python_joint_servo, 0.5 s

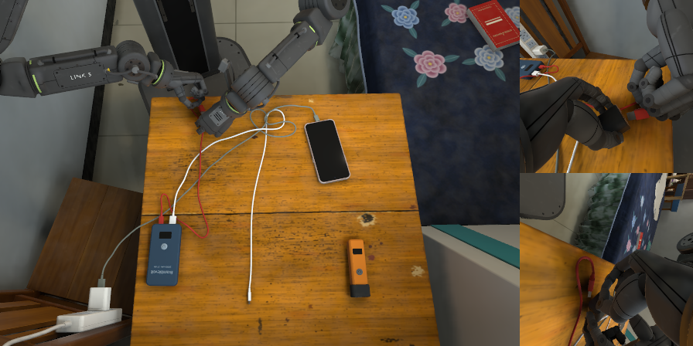R joints 44 55 -96 135 15 -39 -34, 318 -60 686, 68 14 -71, -41 89 -22, 0, tips 15 34 91, 17 43 92, 5 36 58, -8 34 52, -18 34 47. L joints 37 21 -63 98 67 -70 -5, 360 -52 679, -41 -1 -91, -29 95 12, 31, tips 12 -14 104, 20 -57 105, 6 -57 105, -9 -36 47, -18 -35 43. Torso joints 603. Base. Camera 826 -118 1551, -31 13 -94, 40 91 0
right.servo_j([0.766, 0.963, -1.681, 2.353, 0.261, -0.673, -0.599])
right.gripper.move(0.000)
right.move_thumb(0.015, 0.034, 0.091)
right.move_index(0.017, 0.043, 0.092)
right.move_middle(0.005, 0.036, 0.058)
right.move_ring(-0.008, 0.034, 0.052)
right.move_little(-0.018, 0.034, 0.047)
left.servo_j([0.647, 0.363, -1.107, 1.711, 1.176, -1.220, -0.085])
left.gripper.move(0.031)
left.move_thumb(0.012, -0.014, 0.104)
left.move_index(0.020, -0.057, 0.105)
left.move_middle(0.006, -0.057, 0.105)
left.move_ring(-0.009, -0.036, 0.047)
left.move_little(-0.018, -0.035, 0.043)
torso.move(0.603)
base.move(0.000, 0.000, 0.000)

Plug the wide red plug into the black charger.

right.gripper.move(0.033)
right.move_thumb(0.013, 0.005, 0.105)
right.move_index(0.012, 0.077, 0.106)
right.move_middle(0.005, 0.036, 0.061)
right.move_ring(-0.008, 0.034, 0.053)
right.move_little(-0.018, 0.033, 0.047)
left.gripper.move(0.016)
left.move_thumb(0.014, -0.037, 0.099)
left.move_index(0.019, -0.046, 0.102)
left.move_middle(0.004, -0.046, 0.101)
left.move_little(-0.017, -0.034, 0.043)
